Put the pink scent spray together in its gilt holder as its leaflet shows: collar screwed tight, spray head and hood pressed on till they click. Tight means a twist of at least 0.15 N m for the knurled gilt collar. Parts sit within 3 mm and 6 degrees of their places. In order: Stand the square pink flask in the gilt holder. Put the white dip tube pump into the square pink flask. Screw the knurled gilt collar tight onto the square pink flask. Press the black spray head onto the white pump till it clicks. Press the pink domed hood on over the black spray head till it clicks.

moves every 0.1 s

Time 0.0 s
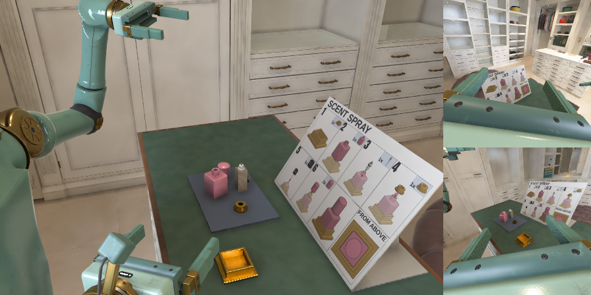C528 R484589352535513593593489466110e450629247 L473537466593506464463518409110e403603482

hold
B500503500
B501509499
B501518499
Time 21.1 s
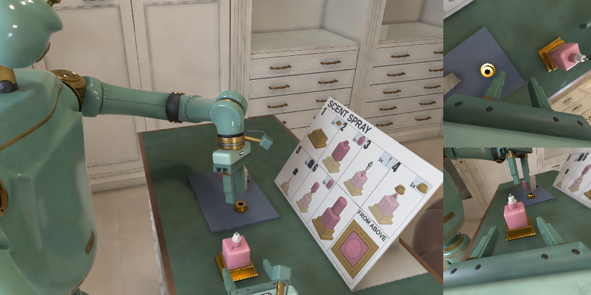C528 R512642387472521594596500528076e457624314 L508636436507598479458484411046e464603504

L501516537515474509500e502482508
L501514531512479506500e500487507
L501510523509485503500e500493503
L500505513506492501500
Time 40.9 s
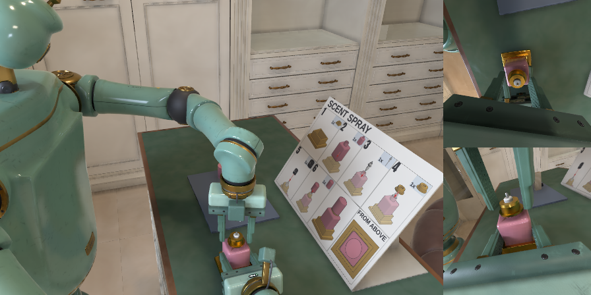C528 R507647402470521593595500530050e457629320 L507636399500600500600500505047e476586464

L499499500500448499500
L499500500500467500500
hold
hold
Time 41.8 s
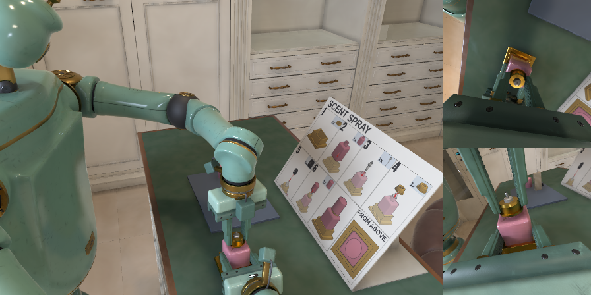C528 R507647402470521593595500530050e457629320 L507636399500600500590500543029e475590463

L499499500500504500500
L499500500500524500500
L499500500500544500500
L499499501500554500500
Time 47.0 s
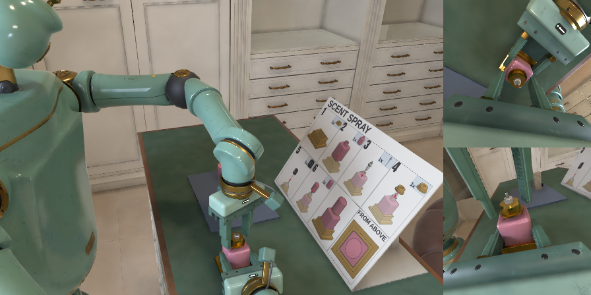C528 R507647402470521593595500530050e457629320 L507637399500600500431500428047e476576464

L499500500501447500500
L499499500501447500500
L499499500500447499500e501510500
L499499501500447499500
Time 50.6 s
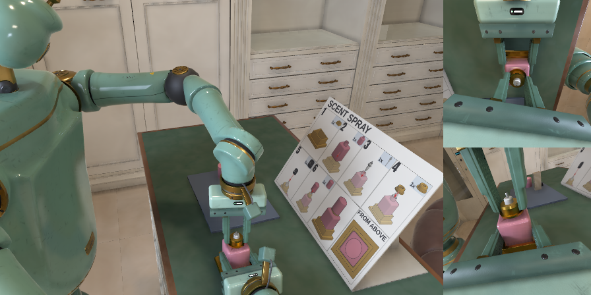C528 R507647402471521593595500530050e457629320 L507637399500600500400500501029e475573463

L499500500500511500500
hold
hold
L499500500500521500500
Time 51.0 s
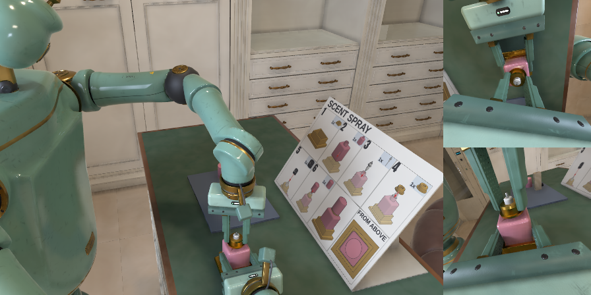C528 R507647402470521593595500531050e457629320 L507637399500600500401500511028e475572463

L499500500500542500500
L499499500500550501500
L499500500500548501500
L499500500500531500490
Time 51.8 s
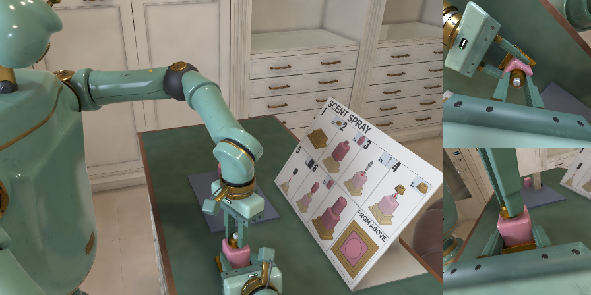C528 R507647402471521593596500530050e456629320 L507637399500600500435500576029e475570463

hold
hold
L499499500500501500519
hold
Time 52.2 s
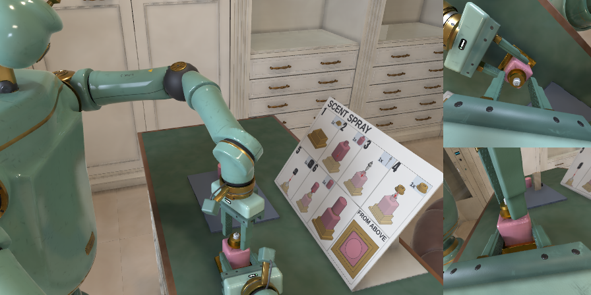C528 R507647402470521593595500530050e457629320 L507637399500600500435500576048e475570463

hold
hold
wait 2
L499485500
L500471502500499500500
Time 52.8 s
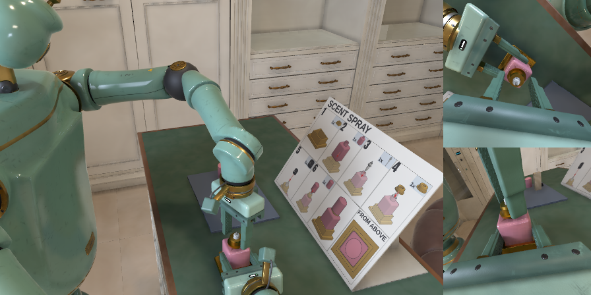C528 R507647402470521593595500531050e457629320 L507635399500600500435500576048e475569463

L501466512497496501500
L502471525493493502500
L505482542489488502500e499501559
L507492554486484503500e495513573
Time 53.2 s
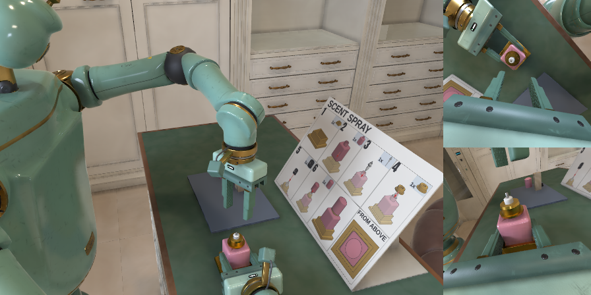C528 R507647402470521593595500530050e457629320 L509623409500600491428506569048e474564478

L508498559485483504500
L508499560484482505500
L507498559484482507500
L507499560484482509500
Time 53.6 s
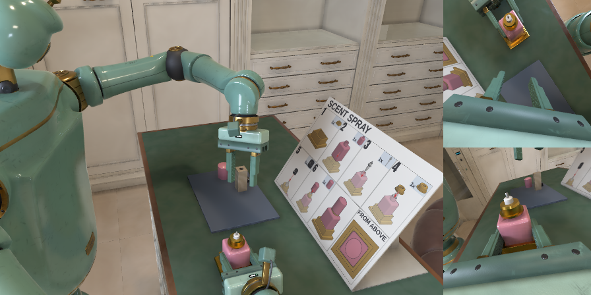C528 R507647402470521593595500530050e457629320 L512622435499594467412515545048e466572508

L508501559484482509500
L508505558483482509500
L508511557484484509500
L508518556486486508500
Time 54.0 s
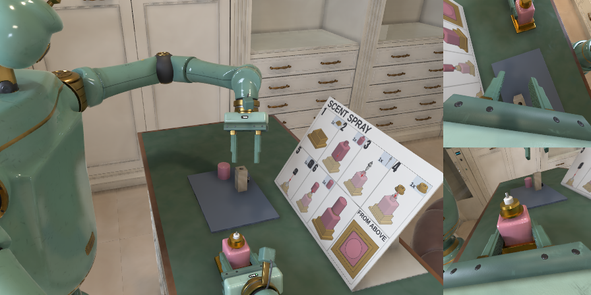C528 R507647402470521593595500530050e457629320 L515624460499583444402510517048e452581526

L507525552489489508500
L506530547491491507500
L505528537493493506500
L503522527495495504500
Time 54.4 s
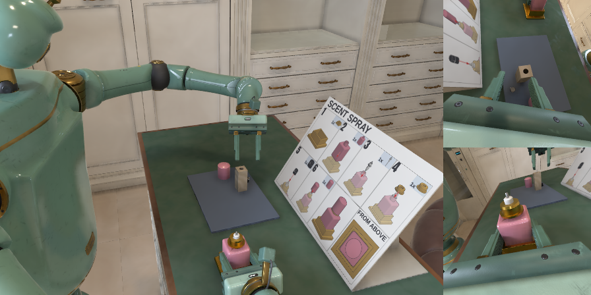C528 R507647402470521593595500530050e457629320 L517636480500574432400502502048e446589531

L501512513497497502500
hold
L500499500
hold
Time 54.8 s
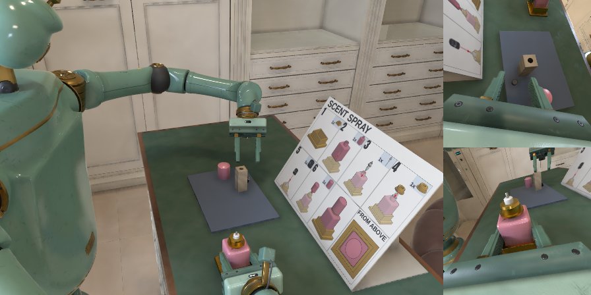C528 R507647402470521593595500530050e457629320 L518639484500572430400500500048e446591531

L499501499500500500484
L499510495
L498519492
L498523493
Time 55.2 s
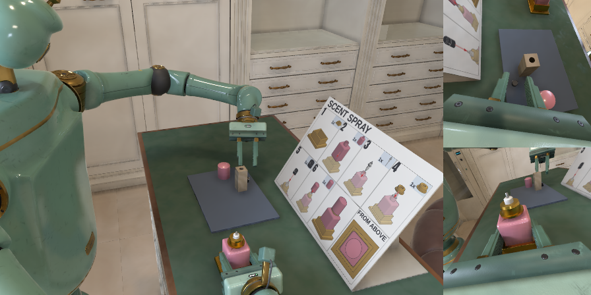C528 R507647402470521593595500530050e457629320 L517643482500572430400500500032e446593530

L499521496
L499519498
L499517499
L499510500
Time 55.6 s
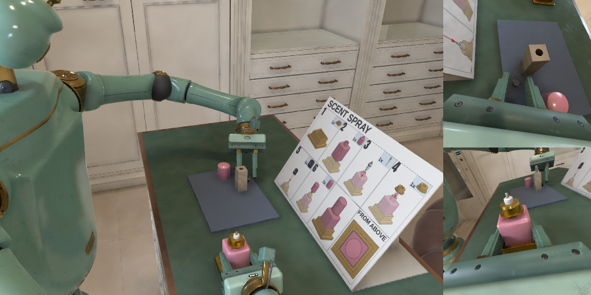C528 R507647402470521593595500530050e457629320 L517652481500572430400500500032e447597529

L499504500
hold
L500499500
hold
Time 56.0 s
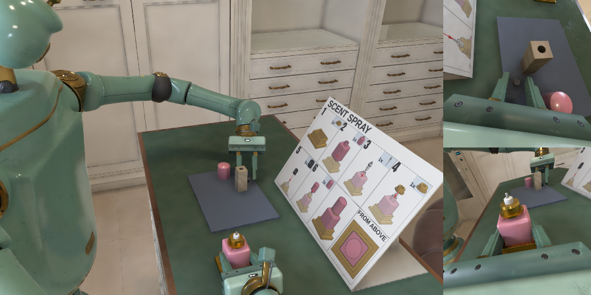C528 R507647402470521593595500530050e457629320 L517653481500572430400500500032e447597528

L500499500500500500468
hold
hold
hold
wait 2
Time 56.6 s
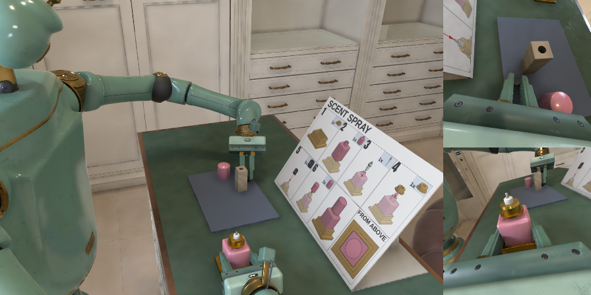C528 R507647402470521593595500530050e457629320 L517653481500572430400500500014e447597528

L499485500
L499471500
L499462500
L499461498
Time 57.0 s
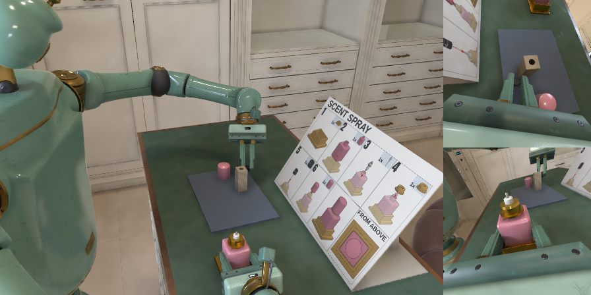C528 R507647402470521593595500530050e457629320 L517641481500572430400500499014e446593530

L498461492500500500500
L496465483
L493474466500497500500
L490484452500495500500e501494500
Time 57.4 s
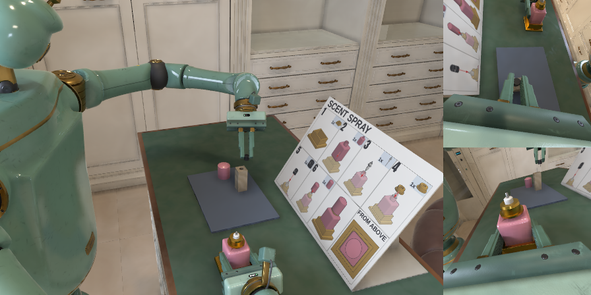C528 R507647402470521593595500531050e457629320 L516628470502572431400500496014e446588531

L488491443500494500500
L488493441500493500500
L488493440499493500500
L488493440499493500500
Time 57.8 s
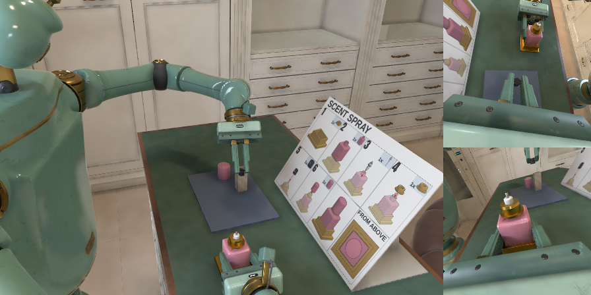C528 R507647402470521593595500531050e457629320 L511625445509572432401500487014e449587529

L488494439499493500500
L488495440499493499500
L488498441500494499500
L488500443500495500500
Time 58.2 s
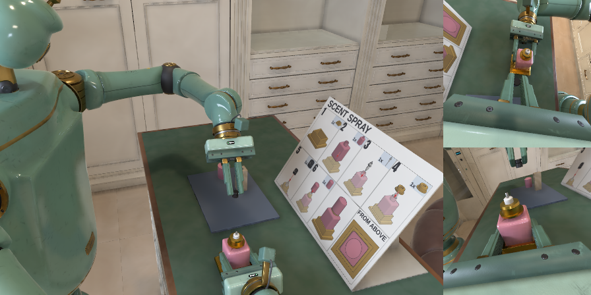C528 R507647402470521593595500531050e457629320 L507624420515572433402500478014e458587519

L490502453499496500500
L493502466499497499500
L496501483
hold
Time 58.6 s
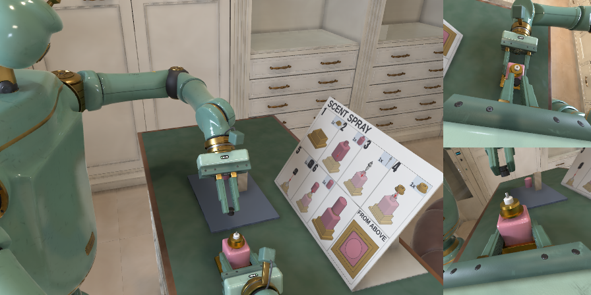C528 R507647402470521593595500530050e457629320 L505625408518572433403500474014e464587510

hold
L500500500
L500500497
L503501485
L507502475
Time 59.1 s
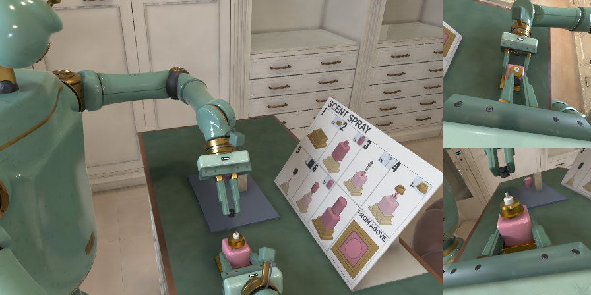C528 R507647402470521593595500530050e457629320 L506625405518572432403500475014e466588508

L507506474
L504509481
L501508492
L500506498
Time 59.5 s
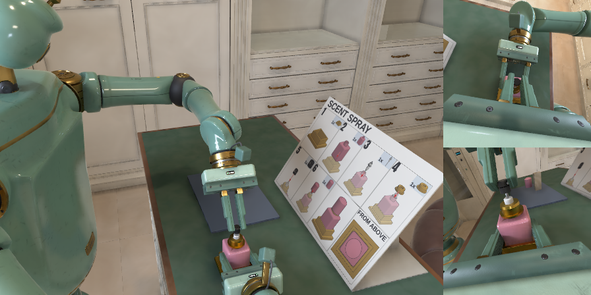C528 R507647402470521593595500530050e457629320 L508628397518572433403500475014e469589500

L500504500
L500505500
hold
hold
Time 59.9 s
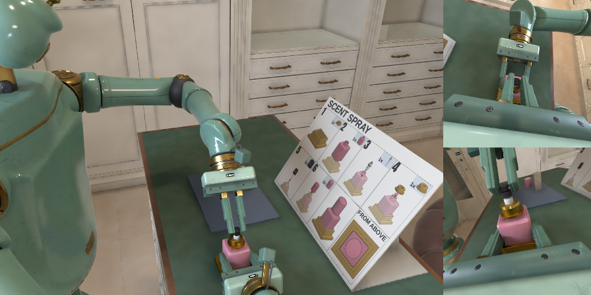C528 R507648402470521593595500530050e457629320 L508629397518571432403500475014e469590501

hold
L500505500
L500508500
L500507500
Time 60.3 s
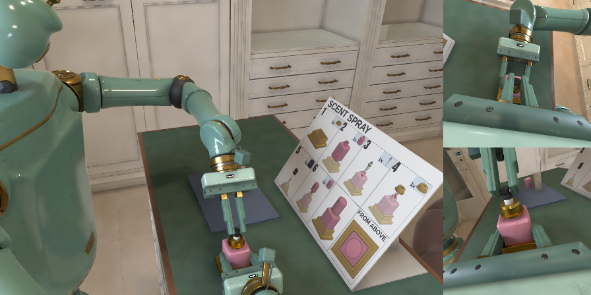C528 R507648402470521593595500530050e457629320 L508630397518571432403500475014e469591501

hold
hold
L500502500
L500499500
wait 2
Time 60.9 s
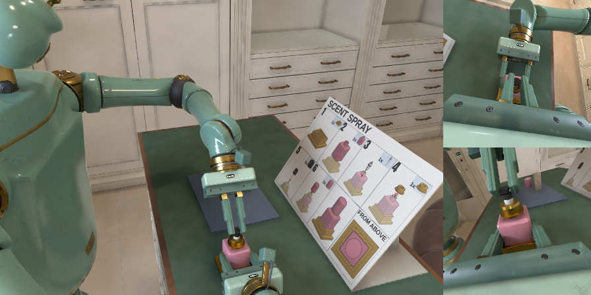C528 R507647402470521593595500530050e457629320 L508630397518572433403500475014e469591501

L500499500500500500540
L500499500500500500540
L499499500500500500535
L499499500
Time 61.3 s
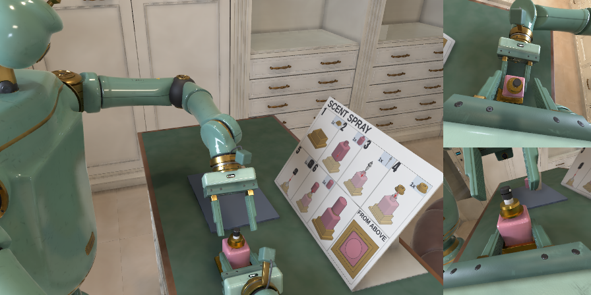C528 R507647402470521593595500531050e457629320 L508630397517572433403500475060e469590500

hold
hold
L497488509
L495477520500499500500
L494476532501496500500e488482528
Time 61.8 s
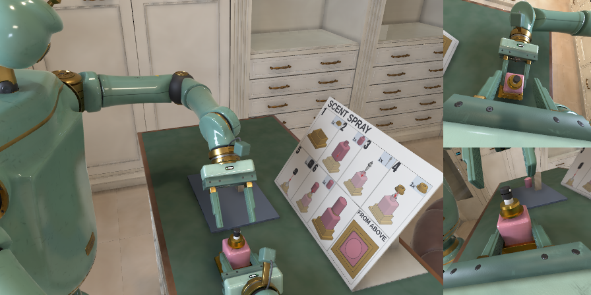C528 R507647402470521593595500530050e457629320 L507625401518572433403500474060e468588504

L494484541502493501500e483485534
L495496553502488502500e475491541
L495508562503483503500
L495512567503480502500
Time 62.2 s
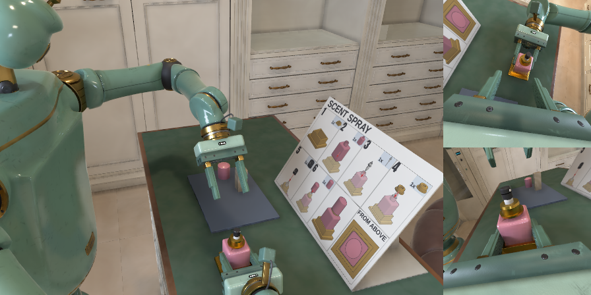C528 R507647402470521593595500530050e457629320 L505622423528574439409499458060e457584521

L495512568503479502500
L495511568502479501500
L496510567502478501500
L496511568502478501500
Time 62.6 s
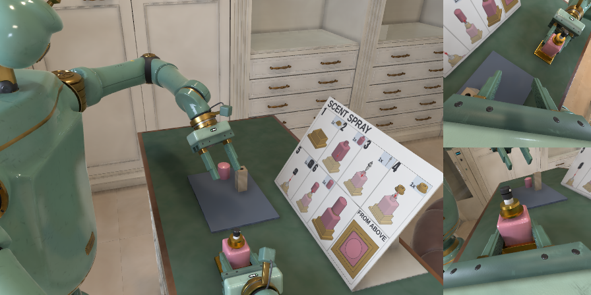C528 R507647402470521593595500530050e457629320 L503627451544576452427499432060e437584537

L495512568501478501500
L495514567501480500500
L495516563500483499500
L496515552500487499500
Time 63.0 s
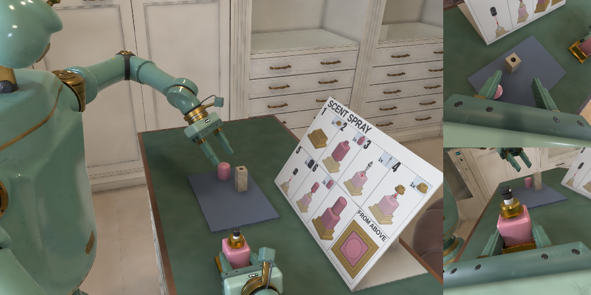C528 R507647402470521593595500530050e457629320 L500633480556576467450499414060e416584546

L496511537500491499500
L498506520500495499500
hold
hold
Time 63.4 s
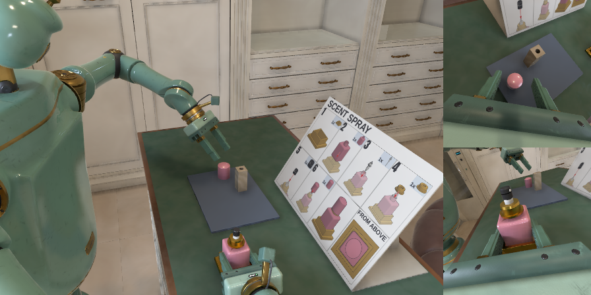C528 R507647402470521593595500530050e457629320 L499636490560575471457500410060e408584547

hold
hold
L502512498
L505524497
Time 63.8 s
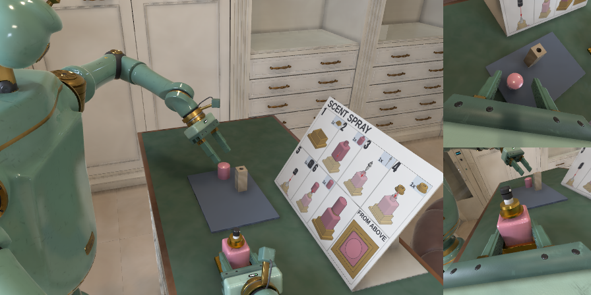C528 R506647402470521593595500530050e457629320 L500639489560575471457500410060e409584547

L505527497
L503524498
L501521499
L500518500e505502499
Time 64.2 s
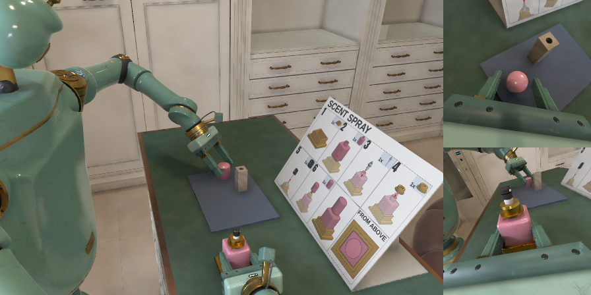C528 R507647402470521593595500530050e457629320 L502650488560575471457500410060e413588546

L499511500
L499503501
hold
hold
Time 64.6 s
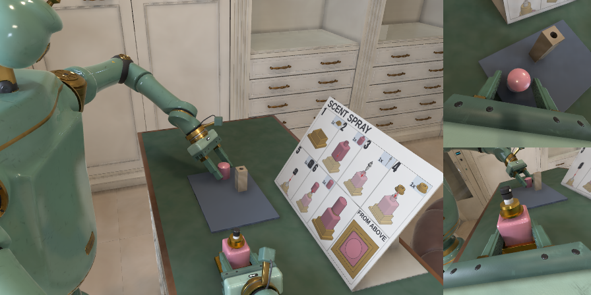C528 R507647402470521593595500530050e457629320 L501652489560575471457500410060e414588546

L500500500500500500460
L500500500500500500460
L499499499500500500460
L499499500500500500490
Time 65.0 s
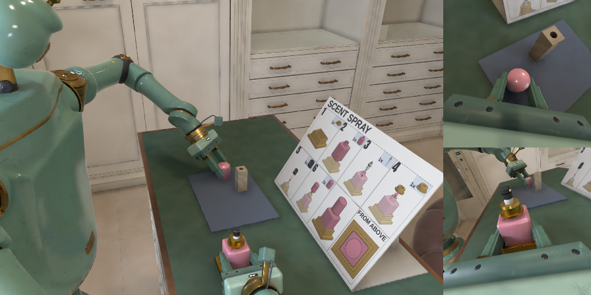C528 R507647402470521593595500530050e457629320 L501652489560575471457500410036e414588546

L500499500500500500490
L500499500500500500490
hold
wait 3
L500485500
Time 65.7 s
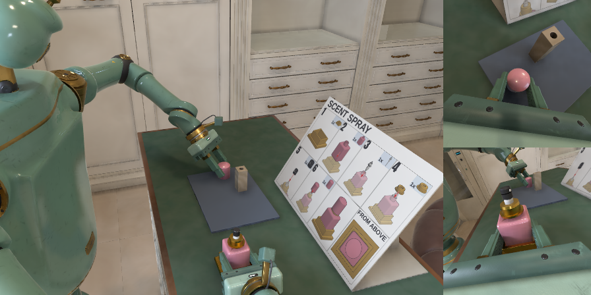C528 R507647402470521593595500530050e457629320 L502652489560575471457500410036e414588546

L500470499
L499462497
L499462490501501500500
L500469474501508501500
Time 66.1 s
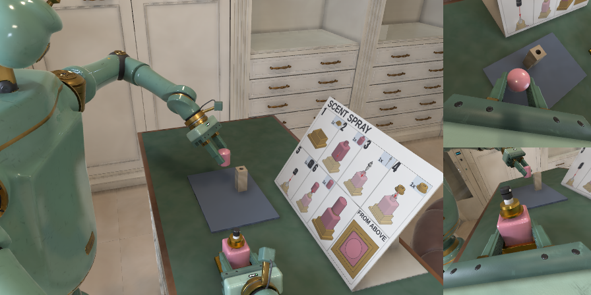C528 R506647402470521593595500530050e457629320 L501637487560575472457500410036e412584547

L501477456501515502500
L501483443501520502500e542496486
L500487437501522502500e547495482
L500487435500523501500e549498476
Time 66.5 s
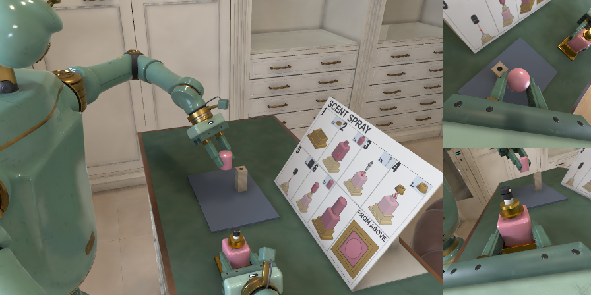C528 R507647402470521593595500531050e457629320 L502630465548577459434500425036e428583542

L500487435499523501500
L500487436499524500500
L500488436499523499500
L500490436498521499500
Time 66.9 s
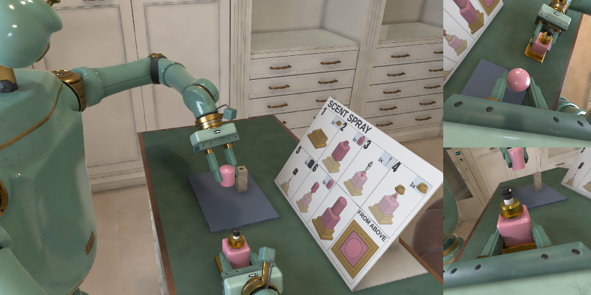C528 R507647402470521593595500530050e457629320 L503624437530578445413500452036e449583529

L500493439497519499500
L500496450497515499500e528501466
L499498464497510499500
L499499481498505499500
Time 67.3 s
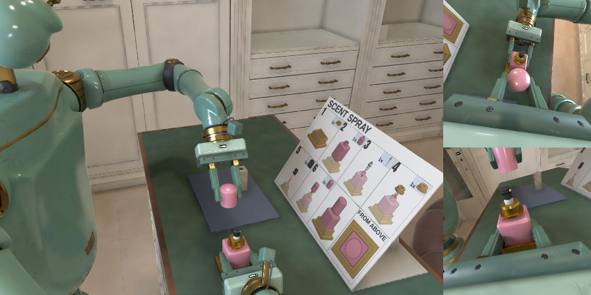C528 R507647402470521593595500531050e457629320 L504623415517576437404499473036e462583515

hold
hold
hold
L504500486
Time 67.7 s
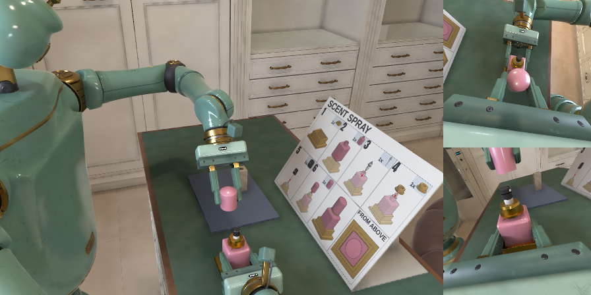C528 R507647402470521593595500530050e457629320 L504623414517575436403500474036e463584514

L507501471
L508502464
L508503466
L505509478
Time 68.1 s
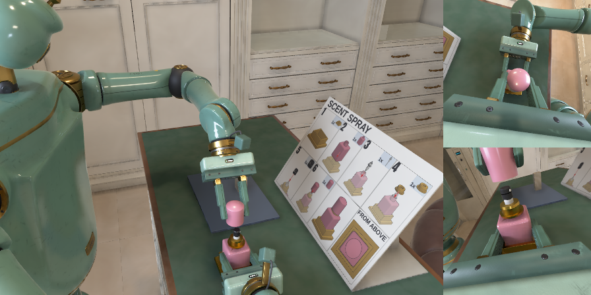C528 R507647402470521593595500530050e457629320 L507624400516575436403499474036e469584502

L502514489
L500516497
L499514499
L499512500
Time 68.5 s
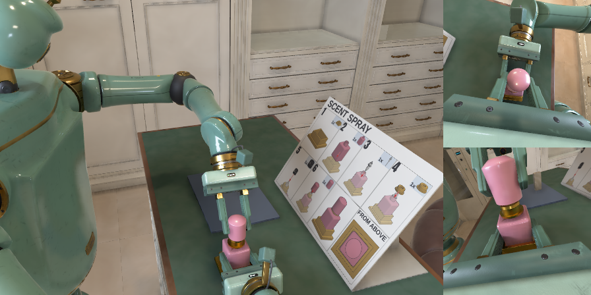C528 R507647402470521593595500530050e457629320 L508630397517575436403499474036e470588499

L499510500
L500510501
L500509500
L500505500
